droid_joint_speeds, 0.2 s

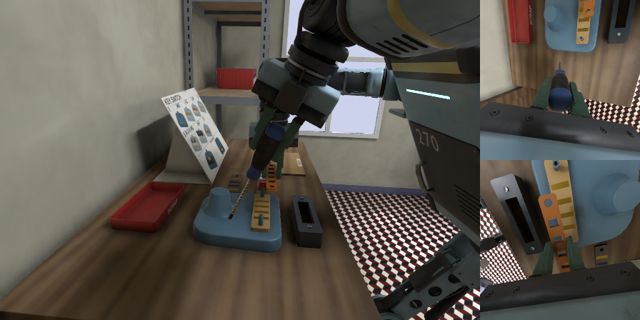R joints 117 17 -90 97 -89 91 -10, 467 -23 115, -2 -1 -100, 100 0 -2, 23. L joints 150 54 -109 123 95 -68 145, 483 199 241, 37 -18 -91, -89 20 -41, 29. Torso joints 409. Base. Camera 487 644 364, 8 -95 -31, -100 -9 2

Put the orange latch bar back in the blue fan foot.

[-0.07, -0.49, -0.03, -0.63, -0.07, -0.04, -0.14, 1.00, 0.00, -0.01, 0.00, 0.00, 0.00, 0.00, 0.01, 1.00, 0.000, 0.000, 0.000, 0.00]
